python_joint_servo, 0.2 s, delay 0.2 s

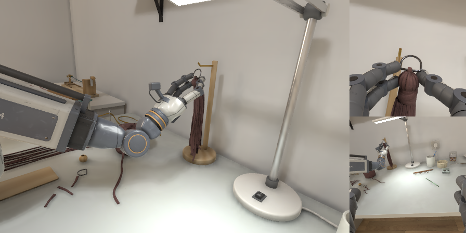R joints 11 91 115 82 -109 6, 541 -33 283, -14 98 -14, 98 12 -13, 126, tips 0 -75 146, 12 74 147, -12 74 147. L joints 66 67 14 22 61 73, 217 737 275, 1 82 57, 99 -9 10, 20, tips 0 20 145, 12 -18 146, -12 -16 146. Torso joints 545. Camera 588 307 349, -69 66 -31, 68 73 6
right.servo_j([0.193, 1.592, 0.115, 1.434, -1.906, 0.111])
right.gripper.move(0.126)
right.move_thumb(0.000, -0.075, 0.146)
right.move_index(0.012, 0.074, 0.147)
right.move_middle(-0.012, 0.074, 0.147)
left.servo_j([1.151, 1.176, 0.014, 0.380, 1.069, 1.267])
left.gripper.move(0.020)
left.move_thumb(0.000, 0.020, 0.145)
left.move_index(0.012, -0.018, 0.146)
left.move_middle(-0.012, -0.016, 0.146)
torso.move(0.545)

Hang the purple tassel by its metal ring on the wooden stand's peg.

left.servo_j([1.174, 1.167, 0.021, 0.370, 1.213, 1.247])
left.gripper.move(0.005)
left.move_thumb(0.000, 0.012, 0.142)
left.move_index(0.012, -0.009, 0.144)
left.move_middle(-0.012, -0.010, 0.144)
